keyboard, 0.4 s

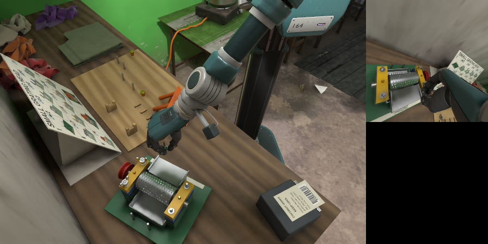R -58 579 390, -2 100 5, -97 -1 -24, 6, tips 15 34 124, 24 53 125, 7 58 125, -10 43 56, -22 42 51. Base. Camera 1556, -1 77 64, 100 2 0

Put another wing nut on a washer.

> d49 f24 s70 e2 x6
